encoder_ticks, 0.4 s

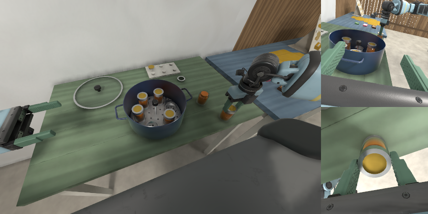R joints 113 88 -94 120 -94 83 41, 382 -446 82, 1 0 -100, -15 -99 0, 52. L joints 83 70 -67 105 -10 56 -97, 461 203 224, 1 -100 0, -100 -1 -1, 95. Torso joints 401. Base. Camera 186 -25 499, 58 -21 -78, -34 -94 0
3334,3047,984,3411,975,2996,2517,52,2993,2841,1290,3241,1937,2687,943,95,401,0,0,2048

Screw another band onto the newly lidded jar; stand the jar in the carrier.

3293,3046,1017,3406,973,2990,3099,39,2994,2840,1290,3241,1936,2686,944,95,401,0,0,2048
